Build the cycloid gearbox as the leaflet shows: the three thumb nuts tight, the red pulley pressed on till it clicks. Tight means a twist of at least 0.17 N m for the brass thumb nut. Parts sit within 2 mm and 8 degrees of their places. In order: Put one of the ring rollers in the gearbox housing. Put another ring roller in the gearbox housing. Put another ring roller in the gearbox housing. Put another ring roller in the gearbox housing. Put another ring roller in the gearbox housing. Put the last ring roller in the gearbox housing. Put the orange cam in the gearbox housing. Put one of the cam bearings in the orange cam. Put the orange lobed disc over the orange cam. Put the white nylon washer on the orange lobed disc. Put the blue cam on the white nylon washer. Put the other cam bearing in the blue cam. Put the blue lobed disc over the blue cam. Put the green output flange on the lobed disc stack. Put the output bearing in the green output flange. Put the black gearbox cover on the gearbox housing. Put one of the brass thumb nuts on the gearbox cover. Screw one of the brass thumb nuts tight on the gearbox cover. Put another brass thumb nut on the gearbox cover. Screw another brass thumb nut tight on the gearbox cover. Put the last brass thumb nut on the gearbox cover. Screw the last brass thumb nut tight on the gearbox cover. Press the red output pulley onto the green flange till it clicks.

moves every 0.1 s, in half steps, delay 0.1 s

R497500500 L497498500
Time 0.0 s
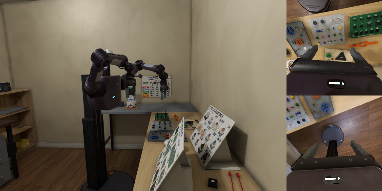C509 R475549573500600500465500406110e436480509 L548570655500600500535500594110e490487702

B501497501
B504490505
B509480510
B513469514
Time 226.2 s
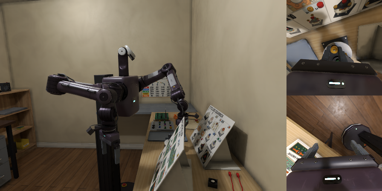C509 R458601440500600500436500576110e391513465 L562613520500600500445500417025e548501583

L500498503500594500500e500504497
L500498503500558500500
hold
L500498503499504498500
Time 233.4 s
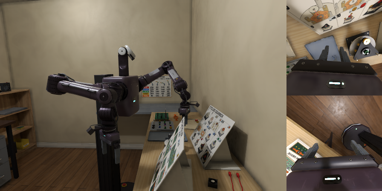C509 R458601440500600500435500576110e391513465 L574601554500600500455500411036e552496615

L538504613500440500500e496540598
L538504613500440500500e487538592
L538504613501440502500
L540504611503440500500
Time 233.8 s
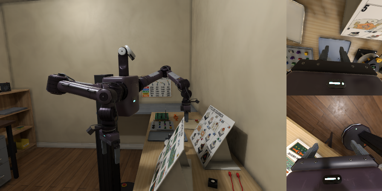C509 R458601440500600500436500576110e391513465 L583602579500600499500499400036e550505638

L540502611502440499500
L538504613500440500500
L538504613500438500500
L540504611500440500500e475514540
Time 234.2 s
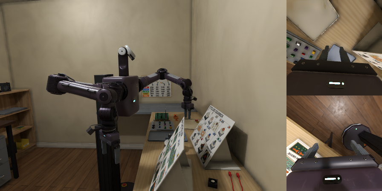C509 R458601440500600500436500576110e391513465 L591603604500600499545499411036e544510654

L540504611502440499500
L539502610502440499500
L539504610500440500500
L539504610500440500500
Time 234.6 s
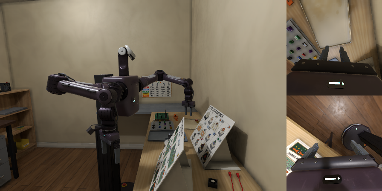C509 R458601440500600500436500576110e391513465 L600604628500600499580500441036e538514662

L539502610502440499500e500508503
L538502608502442499500e507506495
L534502596500448500500e514508488
L528502581500456500500e517506483
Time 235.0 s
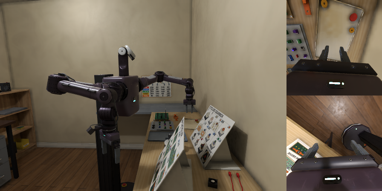C509 R458600440500600500435500576110e392513465 L608605653500600499598500482036e537517664

L522500558502468499500e516506484
L514498537502478499500
L503498518
L498498504
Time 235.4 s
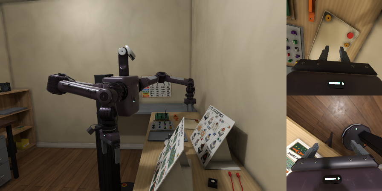C509 R458600440500600500435500576110e391513465 L613606664500600499600500504036e541518661

hold
hold
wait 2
L499498498
L498498497
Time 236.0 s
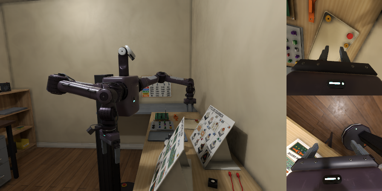C509 R458600440500600500436500576110e391513465 L613606664500600500600500504036e541518661

hold
hold
hold
B499504496
B496516483
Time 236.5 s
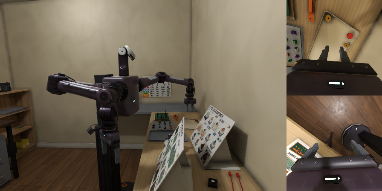C509 R458600440500600500436500576110e391513465 L613606664500600500600500504036e541518661

B492530466
B490541455
B489543454
B490536461
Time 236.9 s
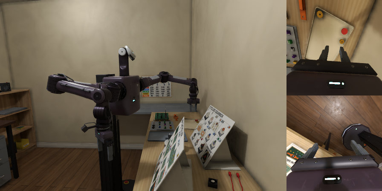C509 R447601451500600501443500582110e383513483 L622605660500600500600500495036e550518664

B494522475
hold
hold
hold
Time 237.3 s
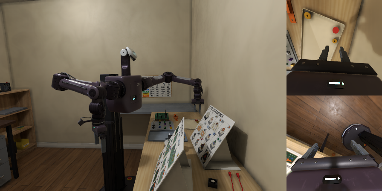C509 R439600465500600500449500586110e378513500 L630606659500600499599500487036e558518667

hold
hold
hold
hold
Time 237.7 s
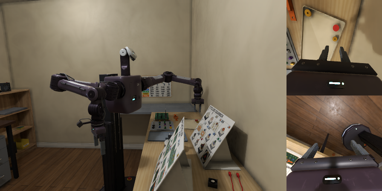C509 R439601463500600500449500586110e378513499 L629606658500600500599500487036e558518667

hold
hold
hold
L498516501
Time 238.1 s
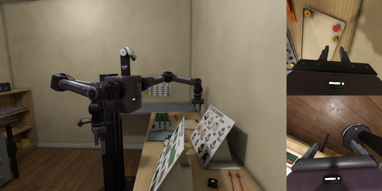C509 R439600463500600500449500586110e378513499 L630606658500600500599500487036e558518667

L498536501
L500550500e508528494
L502558499e510532490
L502558499500502500500e510536493
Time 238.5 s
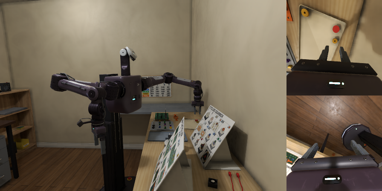C509 R439600463500600500449500586110e378513499 L630613658500600500599500487036e559522666

L500550500e510534493
L498542501
L498536501
L499530498
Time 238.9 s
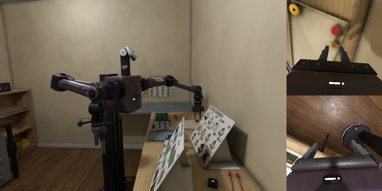C509 R439600463500600500449500586110e378513499 L630625658500600500599500486036e561528664

L499524498500500497464e502522499
L497514500
L497504502500500500500
hold
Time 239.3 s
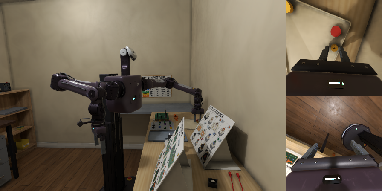C509 R439600463500600500449500586110e378513499 L630631658500600500599500486032e561532664

hold
hold
L498498501
hold
hold
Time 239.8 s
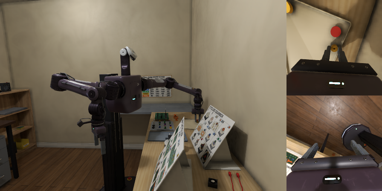C509 R439600463500600500449500586110e378513499 L630631658500600500599500486024e561532664

hold
L497474500
L496448498
L487422485500498500500
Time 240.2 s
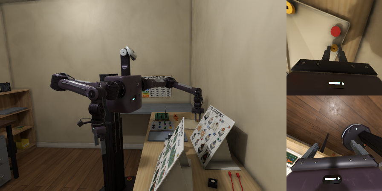C509 R439600463500600500449500586110e378513499 L630627658500600500599500486024e561532664

L472408468500494500500
L454420442500488500500
L439440421501486502500
L432454408501484502500e486478515
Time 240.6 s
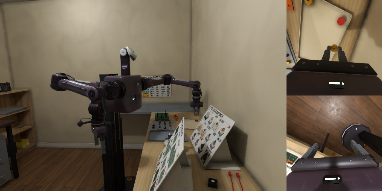C509 R439600463500600500449500586110e378513499 L623610648501600500600499492024e556525672

L432464404498482501500e492476506
L428474402498482501500e498474497
L425482401500480503500e507478485
L425490401500480503500e512484479
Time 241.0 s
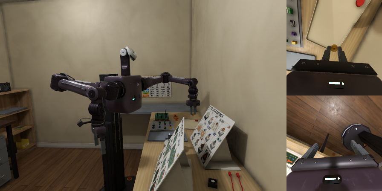C509 R439600463500600500449500586110e378513499 L609603627501600500600499506024e553520674

L427498400498482501500e517478468
L427500400498482501500e521476461
L426498403498480501500e524480454
L425500401498482501500e526476443
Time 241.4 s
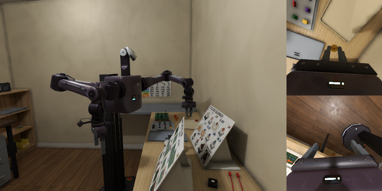C509 R439600463500600500449500586110e378513499 L593602605501600500598499521024e557515668

L427500400498482501500e526474430
L428498402500480500500e527480424
L426498403500480500500e527492420
L426500403498482501500e522494413
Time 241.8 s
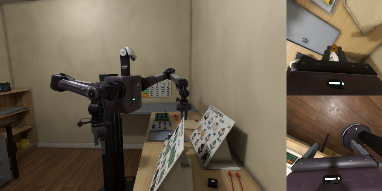C509 R439600463500600500449500586110e378513499 L578602583501600501594499535024e563510653

L429500403498482501500e513482405
L429498403498480501500e506476398
L427498404498480501500e500488397
L427500404498482501500e496502397
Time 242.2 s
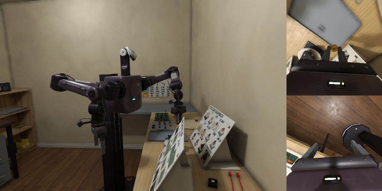C509 R439601463500600500449500586110e378513499 L562602560500600500588500548024e566507632

L431500407498482501500e489510395
L435498416500484500500e484508406
L445498429499486498500e482506422
L460498450497490500500
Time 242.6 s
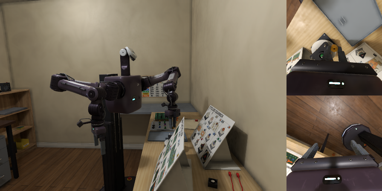C509 R439601463500600500449500586110e378513499 L547602540500600501581499559024e564508610

L475498469498494501500
L488500486
hold
L500498503
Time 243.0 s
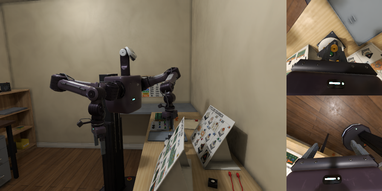C509 R439601463500600500449500586110e378513499 L543603534500600500578500562024e562509601

hold
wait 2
L501498504
L502498506
hold
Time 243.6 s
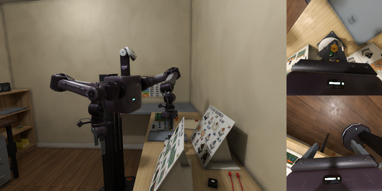C509 R439601463500600500449500586110e378513499 L543602534500600500578500562024e562509601

hold
hold
L498510504
L496520505
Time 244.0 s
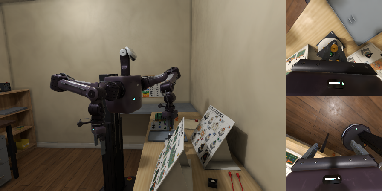C509 R439601463500600500449500586110e378513499 L543603534500600500578500562024e562509602

L498520504
L500516503
L500514503
L498512504
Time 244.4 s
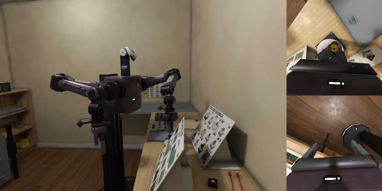C509 R439601463500600500449500586110e378513499 L543607534500600500578500562024e562511601

hold
hold
hold
L500508503
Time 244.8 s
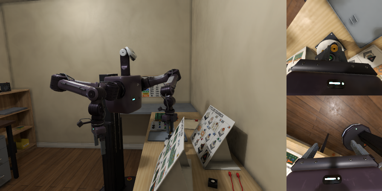C509 R439601463500600500449500586110e378513499 L543608535500600500578500562024e563512601

L500516503500506500500
L498512501499546498500e493490490
L500504503499590498500e487474489
L500502503500610500500
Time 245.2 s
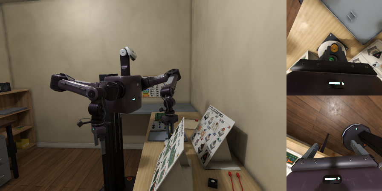C509 R439601463500600500449500586110e378513499 L543610534500600500591500541024e562512600

L500502503502614499500
L498502504502616499500e481466487
L498502504499614498500
L500502503499614498500
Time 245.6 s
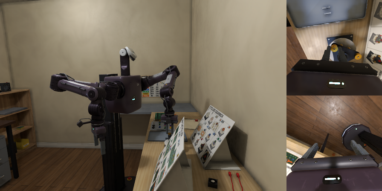C509 R439601463500600500449500586110e378513499 L542610534500600500590500457024e559505598

L501502504502614499500e477468485
L501502504500614497500
L501502504499614498500e474468484
L501502504500614500500
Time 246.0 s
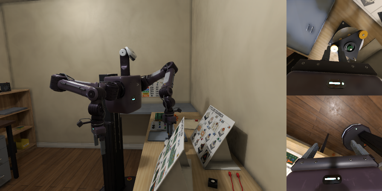C509 R439601463500600500449500586110e378513499 L542611535500600500526500403024e555499596

L501502504500614500500
L502502503499614498500e467472482
L502502503500614497500
L502502503500614497500e482488488
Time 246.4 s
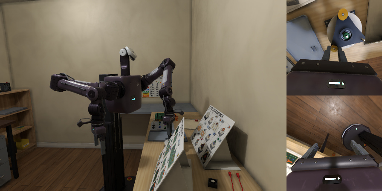C509 R439601463500600500449500586110e378513499 L542611535500600500443500418024e549492594

L502502503500614500500e500504497
L502502503500614500500e502504499
L503502500500612500500e497500495
L503502500500612500500e499502496
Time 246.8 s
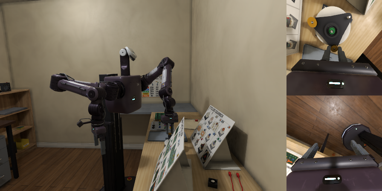C509 R439601463500600500449500586110e378513499 L542611535500600500400500490024e547490593

L503502500499614498500e503504498
L503502500499614498500e499502496
L502502499500614500500e497502495
L500502500500614500500e499504496
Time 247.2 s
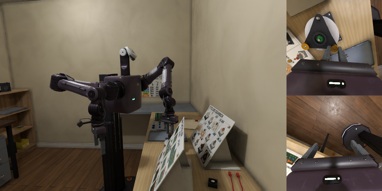C509 R439601463500600500449500586110e378513499 L543611535500600500428500569024e547490592

L500502500500614500514e500504497
L500502500500614500507
L500502500499606498500
L500502500499566498500
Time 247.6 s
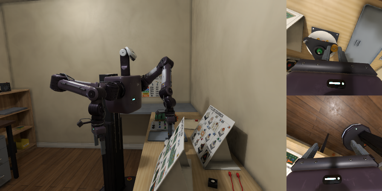C509 R439601463500600500449500586110e378513499 L543611535500600500506500600029e545489592

L498500501500522500500
L500498503
hold
hold
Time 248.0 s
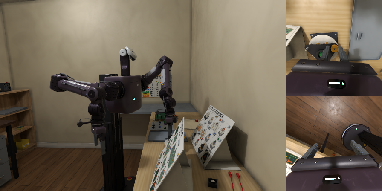C509 R439601463500600500449500586110e378513499 L543611535500600500525500597031e543487590

hold
L498498501500454500500
L498498501500406500500
L500498503500390500500
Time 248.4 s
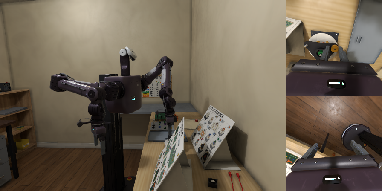C509 R439601463500600500449500586110e378513499 L543611534500600500501500600031e544488591

L501500504500390500500
L500500503499390498500
L498498504499390498500
L498498504498390501500
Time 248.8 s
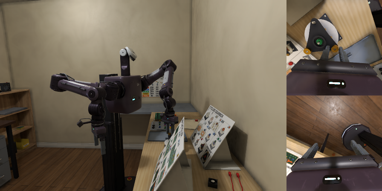C509 R439601463500600500449500586110e378513499 L543611535500600500426500567031e551495594

L498500501498390501500
L500500503500392500500e518528504
L500498503500392500500
L498498501500390500500
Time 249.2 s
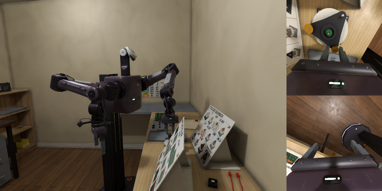C509 R439601463500600500449500586110e378513499 L543611535500600500401500490031e557501597

L497500502500390500500
L500498503499390498500e512528504
L500498503499390498500
L498500504500390500500
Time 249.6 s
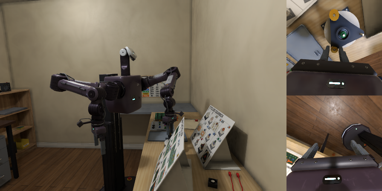C509 R439601463500600500449500586110e378513499 L543611535501600500442500419031e561508599

L500500503500390500500e510528503
L500498503500390500500
L498498501500390500500e500504497
L497500502500390500500e499496498
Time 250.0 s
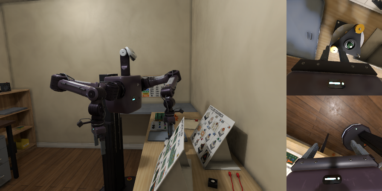C509 R439601463500600500449500586110e378513499 L543611535500600500522500402031e563514601

L498498501500390500500e498494497
L498500504498390501500e500502500
L500498503500390500500e499498498
L500498503500390500500e499504496
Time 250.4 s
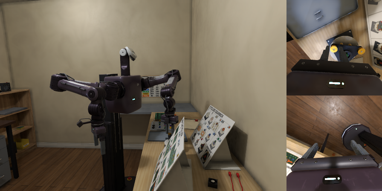C509 R439601463500600500449500586110e378513499 L543611535500600500587500451031e563514601

L500498503500390500500e498496497
L498500504498390501500
L498498501500398500469e506520501
L500500503500436500500
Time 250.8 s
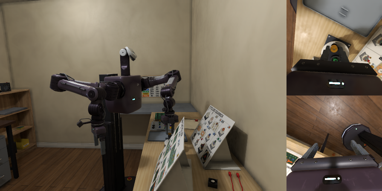C509 R439601463500600500449500586110e378513499 L542611535500600500595500532031e563514601

hold
hold
hold
L500498503
L500498503500506500500
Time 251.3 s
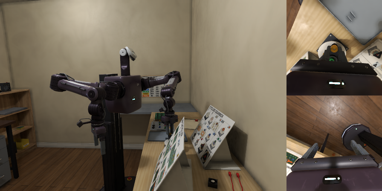C509 R439601463500600500449500586110e378513499 L543611535500600500587500549024e564516601

L500498503500546500500
L500498503500588500500e490472493
L500498503499608498500
L500498503499610498500
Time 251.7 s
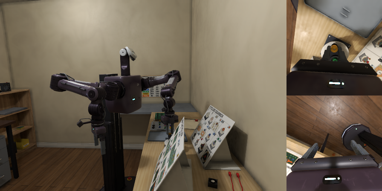C509 R439601463500600500449500586110e378513499 L542611535500600500599500516024e563514600

L500498503502610499500e487468492
L501498504502610499500
L502498503499610498500
L502498503499610498500e482468488
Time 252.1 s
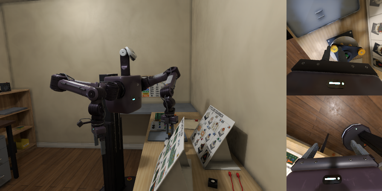C509 R439601463500600500449500586110e378513499 L542611535500600500578500437024e560507599

L502498503500610497500
L501498502500610497500
L501498502500610500500e475468486
L501498502500610500500
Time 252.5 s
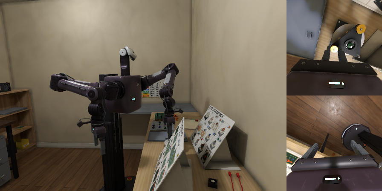C509 R439601463500600500449500586110e378513499 L542611535500600500505500400024e557501597

L501498502499610498500
L501498502499610498500e470470485
L501498502499610498500
L501498502499610498500
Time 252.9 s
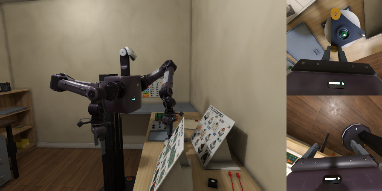C509 R439601463500600500449500586110e378513499 L542611535500600500429500430024e551494594

L501498502499610498500e482486488
L501498502500610500500e495496493
L501498502500610500500e497498495
L501498502499610498500e498500497
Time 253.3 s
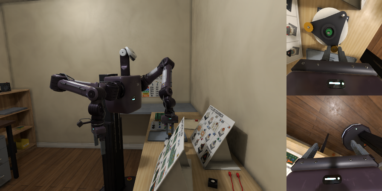C509 R439601463500600500449500586110e378513499 L542611535500600500400500507024e547490592

L500498500499610498500e498500497
L500498500500610500500e495498496
L500498500500610500500e498500497
L500498503499610498515e496498498
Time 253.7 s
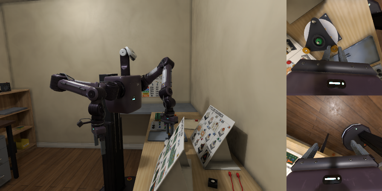C509 R439601463500600500449500586110e378513499 L543611535500600500438500579024e546490592

L500498503500610500507
L500498503500602500500
L500498503500564500500
L500498503500522500500
